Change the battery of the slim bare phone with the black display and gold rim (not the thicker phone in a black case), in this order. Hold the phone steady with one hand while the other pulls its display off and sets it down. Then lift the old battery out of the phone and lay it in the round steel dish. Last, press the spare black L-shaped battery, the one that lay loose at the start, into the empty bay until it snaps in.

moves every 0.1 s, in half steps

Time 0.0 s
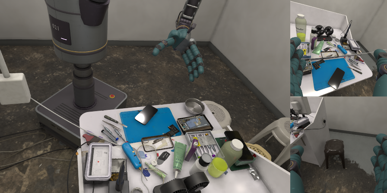C542 R312639415553531421417503445202t500381732i537616735m500616735r463616735e264510529 L560625453481521404406469512202t500620732i537383734m500383734r463383734e566500507

R500496503 L500496503
Li500497499r500497499
Li500483493r500483493
Li500472487r500472487
Li500463478r500463478
hold
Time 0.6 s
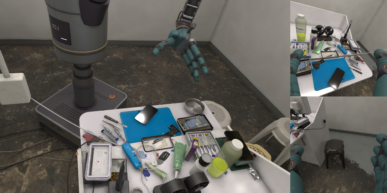C542 R312639415553531421417503445202t500381732i537616735m500616735r463616735e264510529 L560625453481521404406469512202t500620732i537356722m500383734r463356722e566500507

Li500480485r500480485
hold
hold
hold
Ri500504499r500504499
Ri500517493r500517493
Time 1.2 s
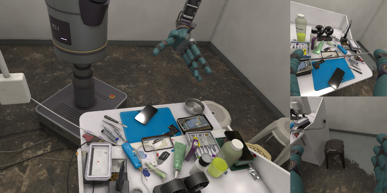C542 R312639415553531421417503445202t500381732i537619734m500616735r463619734e264510529 L560625453481521404406469512202t500619732i537337708m500383734r463337708e566500507

Ri500528487r500528487
Ri500537478r500537478
Ri500527482r500527482
Ri500519485r500519485
Ri500510492r500510492
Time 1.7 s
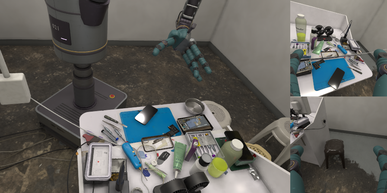C542 R312639415553531421417503445202t500380732i537660710m500616735r463660710e264510529 L560625453481521404406469512202t500619732i537337708m500383734r463337708e566500507

hold
Rt500501500 Lm500501500
R518500513499496499500t500506500m500494500 L496504498504502496500t500494500m500506500
R550504530497492500500t500512500m500489500 L492512494512506492500t500488500m500512500
R575506541497488500500t500511500m500489500 L488518490519510488500t500489500m500512500
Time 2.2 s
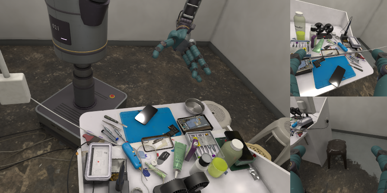C542 R318640419556530423419502442190t500389732i537664707m500608735r463664707e264511529 L559627452480526406405472513190t500611732i537337708m500393735r463337708e565498505

R584504545497488497500t500509499m500489499 L488520490520510486500t500491500m500511500
R584504544497486497500t500507499m500496499 L486522488520510486500t500493500m500511500
R582506546497484497500t500506500m500496500 L486522488522510488500t500494500m500511500
R581504544497484497500t500499501i500499501m500493501r500499501 L488522487523512486500t500494499m500511499
R581506544497484497500t500510503i500495504m500474503r500495504 L489520488523512486500t500493499m500511500
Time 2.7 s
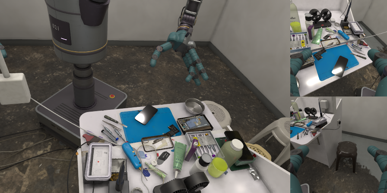C542 R340641430565527429426502433172t500396733i537664707m500596735r463664707e263514528 L556634449475545414403481518162t500600732i537337708m500410734r463337708e559490497

R584506545499484499500t500501500i500500499m500499500r500500499 L488520487522510485500t500492499m500512500
R582506546499484499500t500508501i500500499m500494501r500500499e505516479 L486520488522510485500t500491500m500513500
R581504544499486499500t500498498i500504497m500513498r500504497e506518478 L485520487523510486500t500491500m500512500
R581504544497484497500 L488522487523510486500t500491500m500512500
R582504543497484497500 L488522487520510486500t500491500m500512500
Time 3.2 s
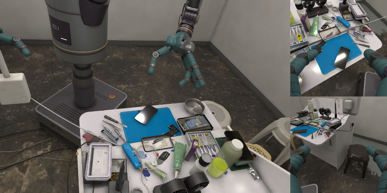C542 R360643440573525436434501425166t500401733i537665706m500595735r463665706e263520525 L553641445475561425403488522134t500589732i537337708m500427734r463337708e551481489

R581504544499484499500 L486522488520510486500t500490500m500512500
R582506543499484499500 L485520487522510485500t500490500m500512500
R581506542499486499500 L485520487523512486500t500489500m500505500
R583508535499486499500 L485520487523512486500t500489500m500505500
R586508523499486499500 L485522487522510485500t500490500m500503500
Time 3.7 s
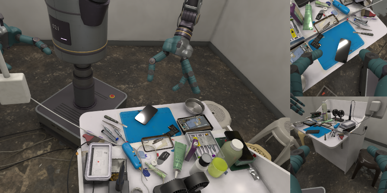C542 R382645450580523444443500418170t500399732i537664707m500597735r463664707e264528520 L549648442476576440405494530107t500575732i537337708m500440734r463337708e543475482

R587508511499486499500e524534447 L485522487522510485500t500490500
R589508501500486497500 L486522486520510486500t500488500m500502500
R591510494501486499500 L486522486520510486500t500499500m500502500
R592512492500486500500 L486522486522510485500t500493499i500502501m500515498r500502501
R591510494500488500500 L485520487522510485500t500497500i500499499m500501500r500499499
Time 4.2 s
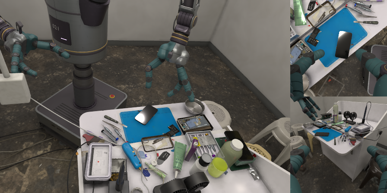C542 R408649450587520455454500411170t500399732i537664707m500597735r463664707e271539506 L546656438483589458408500538085t500563732i537340710m500450734r463340710e535471474

R589510492500488500500 L485520487520510486500t500495500
R589510492500490500500 L485524487520510486500t500497500i500494494m500493501r500494494
R591510491500490500500 L486526486520510486500
R589512492500490500500 L485530484517510489500i500496496r500496496
R589510492500488500500e555528442 L483532485514508489500i500496496m500499500r500496496
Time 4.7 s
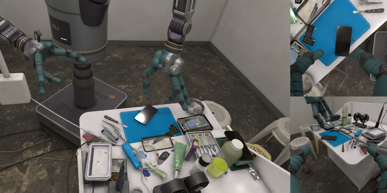C542 R432653447592519465464501407170t500399732i537664707m500597735r463664707e282550492 L542665434489596475411502546087t500560732i537340711m500444735r463340711e529471466

R589510492499488501500e559528443 L483536488513506490500i500496496r500496496
R591510491499490501500e564530445 L483538488512506492500i500496496r500496496
R591510491500490500500 L485538487512506492500i500496496r500496496
R589512492500490500500 L483540485510506490500i500496496r500496496
R591510491500490500500 L483538485510506490500i500496496r500496496
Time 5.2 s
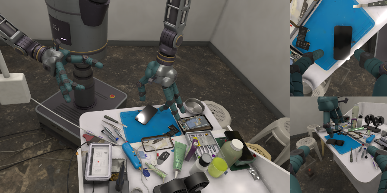C542 R457657445595517475475501403170t500399732i537664707m500597735r463664707e299558478 L538676430496599486414503551088t500560732i537343713m500444735r463343713e527479455

R591510491500490500500 L485538487512506492500i500496496r500496496
R567506495499494501500 L490526490507504493500i500496496r500492493
R530500496 L494510497503502497500i500496496
L497496503i500496496
Li500494495r500494494
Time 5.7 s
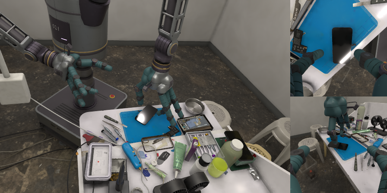C542 R468658444596517479479500402170t500399732i537664707m500597735r463664707e309562472 L536681429498600491416504554088t500560732i537348717m500444735r463339709e525484449

Lr500496496
Lr500496496
Li500494494r500494495
R499496501 L498496504i500494494
Lr500497497
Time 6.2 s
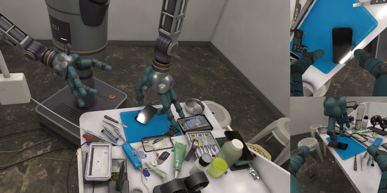C542 R468658444596518479479500402170t500399732i537664707m500597735r463664707e308562472 L537681428498600491416504553088t500560732i537346715m500444735r463335706e525484450

Li500493494
hold
hold
L497508506t500497500i500492493m500503500
L496516507t500491500m500509500
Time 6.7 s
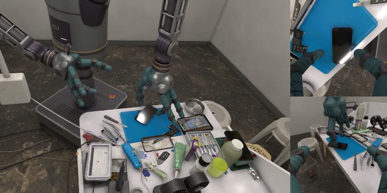C542 R468658444596518479478500402170t500399732i537664707m500597735r463664707e308562472 L536682429498600491416503553085t500559732i537340711m500445735r463336706e525485449

L496522507t500488500m500512500e487528469
L497520503t500488500m500512500e487528469
L498520504t500499500m500501500e485526470
L497518506t500492498i500501501m500512497r500504503e487526471
L497518506t500498500i500499499m500502500r500501500e488526476
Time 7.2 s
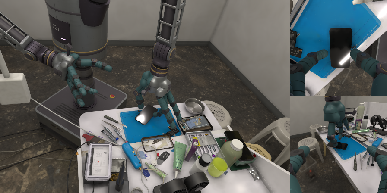C542 R468658444596518479478500402170t500399732i537664707m500597735r463664707e308562472 L536688429498600490416503554064t500549732i537337708m500457734r463337707e522491442

L500514506t500496500m500504500r500499499e489524477
L498514504t500497501e493522481
L499510501t500491499i500501500m500514497r500502503e493518484
L497510503t500499500i500498498m500500501r500500501e496518487
L500506503t500495499i500498498m500506499r500502502e496514490
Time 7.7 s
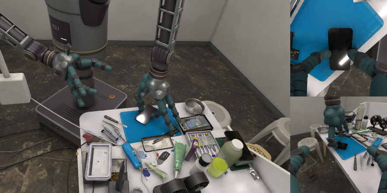C542 R468658444596517479478500402170t500399732i537664707m500597735r463664707e308562472 L535692430498600491416503554047t500541731i537341712m500465734r463336707e520495438

L500502503t500502501i500494494m500493502r500499499e497510491
R500496503 Li500494494m500495501r500498498e500510494
Lt500504502m500495501
Lt500504502
Lt500501502i500495495m500503500r500497497
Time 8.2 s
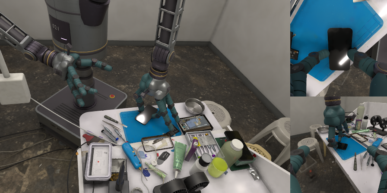C542 R468658444596517479478500402170t500399732i537664707m500597735r463664707e308562472 L535692430498600491416503553051t500540731i537341711m500461735r463339709e522495439

Lt500497501m500505500
Lt500496501m500505500
Lt500496500m500505500
Lt500496500m500501500
Lt500495500
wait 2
Lt500495500
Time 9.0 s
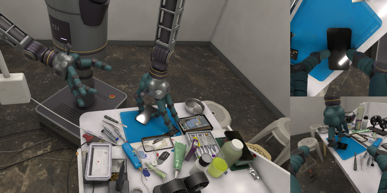C542 R468658444596517479478500402170t500399732i537664707m500597735r463664707e308562472 L535692430497600491416503553045t500537732i537342712m500464735r463340710e522495439

Lt500495500
Lt500494500
hold
Lt500494499
Lt500494499
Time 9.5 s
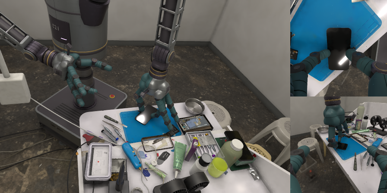C542 R468658444596517479479500402170t500399732i537664707m500597735r463664707e308562472 L535692430497600491416502554043t500535732i537342712m500463735r463340710e523495440

Lt500494499
Lt500495500
Lt500495500
Lt500498499i500495495m500505498r500497497
Lt500496499i500499499m500509498r500502502
Li500504503r500507505
Li500506505m500508498r500509507
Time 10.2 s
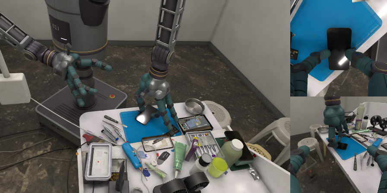C542 R468658444596517479478500402170t500399732i537664707m500597735r463664707e308562472 L535692430497600491416503554041t500533732i537348717m500464735r463347716e523495440

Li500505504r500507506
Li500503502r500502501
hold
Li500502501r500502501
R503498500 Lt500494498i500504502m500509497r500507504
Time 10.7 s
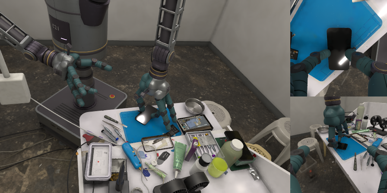C542 R468658444596517479478500402170t500399732i537664707m500597735r463664707e308562472 L535692430497600491416503554041t500533732i537353721m500464735r463353721e522495440

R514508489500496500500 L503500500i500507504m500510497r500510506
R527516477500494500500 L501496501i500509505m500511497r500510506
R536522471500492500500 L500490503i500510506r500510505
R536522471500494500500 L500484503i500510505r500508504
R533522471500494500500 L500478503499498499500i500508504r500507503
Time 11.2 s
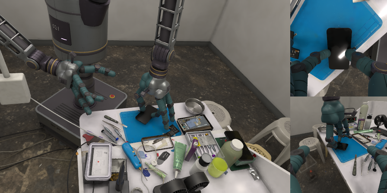C542 R475663437597517485485501401170t500399732i537664707m500597735r463664707e319563466 L536691430498600490415504553040t500533732i537368729m500465735r463369729e520494439

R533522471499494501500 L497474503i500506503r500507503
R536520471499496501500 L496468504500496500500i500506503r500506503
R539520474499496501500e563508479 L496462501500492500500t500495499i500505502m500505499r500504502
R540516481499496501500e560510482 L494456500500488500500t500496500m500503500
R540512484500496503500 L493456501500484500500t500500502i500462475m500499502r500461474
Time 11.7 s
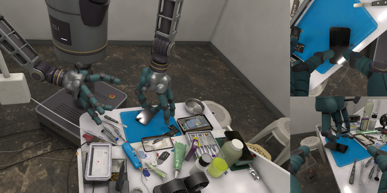C542 R485669430598516492492500400170t500399732i537664707m500597735r463664707e336565460 L535682429500600490412504547022t500526730i537374732m500476732r463374732e520486444

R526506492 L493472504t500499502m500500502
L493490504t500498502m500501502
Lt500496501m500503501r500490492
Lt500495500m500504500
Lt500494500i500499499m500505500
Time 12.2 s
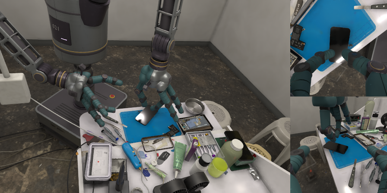C542 R488670430598517492492500400170t500399732i537664707m500597735r463664707e339566460 L534680429500600490410504544018t500524732i537337707m500477735r463336706e520482446

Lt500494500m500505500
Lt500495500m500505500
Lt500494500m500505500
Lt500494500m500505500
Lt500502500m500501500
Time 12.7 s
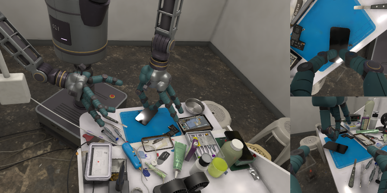C542 R488670430598518492492500400170t500399732i537664707m500597735r463664707e339566460 L534680429500600490410504544001t500514732i537336707m500485735r463336706e520483447

L500502503t500510500m500493500
L501508501500502500500t500516500m500487500
L501514501501504499500t500518500m500483500
L501514501501506499500t500519500m500482500
L501514501t500514500m500486500
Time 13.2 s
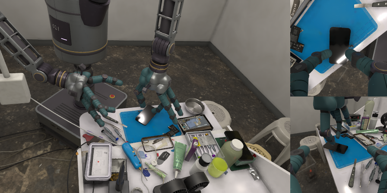C542 R488670430598518492491500400170t500399732i537664707m500597735r463664707e339566460 L535683429500600491412504547043t500536732i537336707m500466735r463336706e521485445

L503512503499504499500m500492500
R500496503 L501512501499504499500
L501512501500504500500
L504512502501504499500
L504512502501504499500
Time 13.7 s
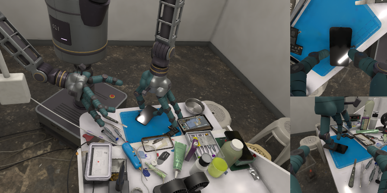C542 R488670430598518492492500400170t500399732i537664707m500597735r463664707e339566460 L536687429499600492414504550053t500542732i537336707m500460735r463336706e520490442

L500512500500504500500
L501512501499504499500
L501510501
L499508499
L500506503501500499500
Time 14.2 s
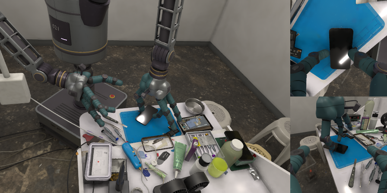C542 R488670430598518492492500400170t500399732i537664707m500597735r463664707e339566460 L536691429500600492415504552053t500542732i537336707m500460735r463336707e519494438

L498506504
L500504503
L499504501
L500504503t500501500
hold
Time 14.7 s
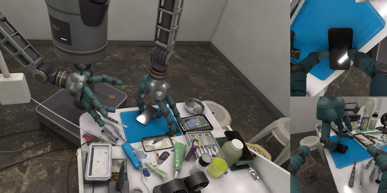C542 R488670430598518492492500400170t500399732i537664707m500597735r463664707e339566460 L536692429499600493415503552052t500541731i537336707m500460735r463336707e519495438

Lt500502500
Lt500503501
Lt500501501m500501500
Lt500497501m500505500
hold
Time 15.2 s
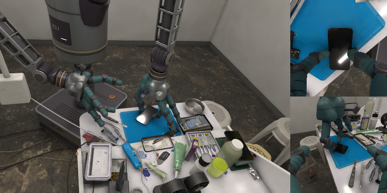C542 R488670430598518492492500400170t500399732i537664707m500597735r463664707e339566460 L536692429499600493415503552049t500540731i537336707m500463735r463336707e520495438

Lt500496501m500505500
Lt500496500m500505500
Lt500495500m500505500
Lm500501500
Lm500500499
Lt500495500
Lt500495500
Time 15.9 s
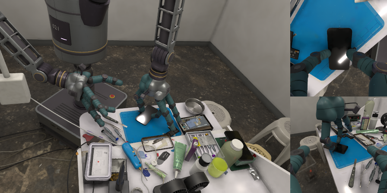C542 R488670430598518492492500400170t500399732i537664707m500597735r463664707e339566460 L536692429499600493415503552044t500537732i537336707m500465735r463336707e521495439

hold
Lt500495500
Lt500495500
Lt500495500
Lt500495500
Lt500495500
Lt500498499m500502499
Lt500496498i500504504m500506498r500504504
